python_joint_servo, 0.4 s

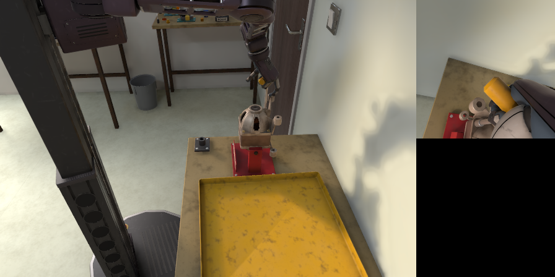R joints 86 20 -122 86 68 -60 129, 524 -53 273, -15 34 -93, 63 -69 -36, 55, tips 11 -11 103, 18 35 55, 3 80 105, -7 30 52, -16 27 51. Torso joints 900. Base. Camera 53 -822 767, 26 74 -62, 93 -36 -4
arm.servo_j([1.501, 0.351, -2.121, 1.496, 1.192, -1.050, 2.244])
arm.gripper.move(0.055)
arm.move_thumb(0.011, -0.011, 0.103)
arm.move_index(0.018, 0.035, 0.055)
arm.move_middle(0.003, 0.080, 0.105)
arm.move_ring(-0.007, 0.030, 0.052)
arm.move_little(-0.016, 0.027, 0.051)
torso.move(0.900)
base.move(0.000, 0.000, 0.000)

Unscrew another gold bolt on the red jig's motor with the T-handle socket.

arm.servo_j([1.471, 0.277, -2.080, 1.370, 1.294, -1.200, 2.634])
arm.gripper.move(0.057)
arm.move_thumb(0.011, -0.010, 0.103)
arm.move_index(0.018, 0.037, 0.052)
arm.move_middle(0.004, 0.080, 0.105)
arm.move_ring(-0.007, 0.033, 0.049)
arm.move_little(-0.015, 0.027, 0.050)
torso.move(0.902)
